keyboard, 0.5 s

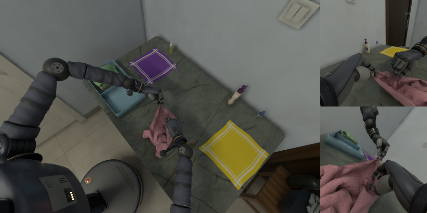R 26 806 281, -18 85 50, -28 -53 80, 7, tips 16 31 124, 16 63 125, 6 43 74, -10 40 66, -21 39 59. L -12 744 381, 42 77 -48, -91 34 -25, 0, tips 15 -44 125, 16 -57 127, 6 -45 63, -10 -43 56, -22 -42 51. Base. Camera 876, -2 90 44, 100 2 0

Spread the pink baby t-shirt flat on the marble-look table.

R> a6 f19 w11 k5 e6 l2 z4 thumb 0 -3 0 index 0 3 0
